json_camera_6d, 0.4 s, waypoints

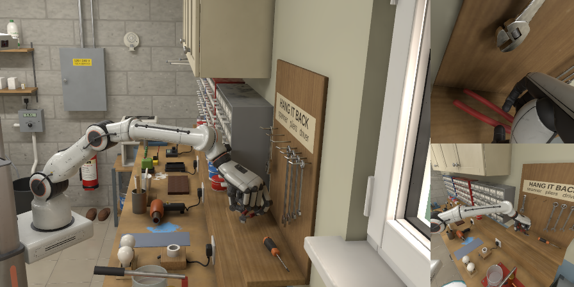R 114 239 1415, 6 97 21, 87 6 -49, 18, tips 24 39 154, 24 93 156, 9 64 89, -14 61 80, -31 60 72. Camera 651, 2 -96 -28
{"arm": {"position": [0.114, 0.239, 1.415], "rotation": [0.490, -0.215, 0.844, 0.870, 0.056, -0.491], "gripper": 0.018, "thumb": [0.024, 0.039, 0.154], "index": [0.024, 0.093, 0.156], "middle": [0.009, 0.064, 0.089], "ring": [-0.014, 0.061, 0.080], "little": [-0.031, 0.060, 0.072]}}

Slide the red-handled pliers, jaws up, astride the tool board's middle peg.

{"arm": {"position": [0.101, 0.211, 1.329], "rotation": [0.399, 0.068, 0.915, 0.894, -0.252, -0.371], "gripper": 0.003, "thumb": [0.025, 0.049, 0.151], "index": [0.026, 0.083, 0.152], "middle": [0.009, 0.064, 0.089], "ring": [-0.014, 0.062, 0.079], "little": [-0.031, 0.060, 0.072]}}
